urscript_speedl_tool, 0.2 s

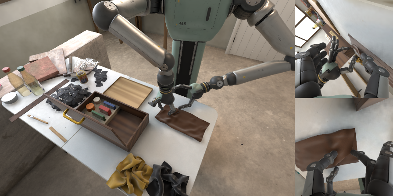R 70 686 525, 4 100 -3, -71 5 70, 34, tips 0 -26 145, 23 100 132, 0 25 146, -23 100 131. L 140 670 595, -94 28 -22, 35 68 -65, 90, tips 0 54 145, 23 -53 147, 0 -53 147, -23 -53 147. Base. Camera 729, -3 74 67, 100 4 0

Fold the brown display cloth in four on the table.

speedl(in_tool([0.016, -0.020, 0.019, -0.10, -0.02, -0.19]), a=5) # right
rq_move(185) # right
set_thumb([0.000, 0.000, 0.000]) # right
set_index([0.000, 0.000, 0.000]) # right
set_middle([0.000, 0.000, 0.000]) # right
set_ring([0.000, 0.000, 0.000]) # right
speedl(in_tool([0.000, 0.000, 0.000, 0.00, 0.00, 0.00]), a=5) # left
rq_move(73) # left
set_thumb([0.000, 0.000, 0.000]) # left
set_index([0.000, 0.000, 0.000]) # left
set_middle([0.000, 0.000, 0.000]) # left
set_ring([0.000, 0.000, 0.000]) # left
set_base([0.000, 0.000, 0.00])
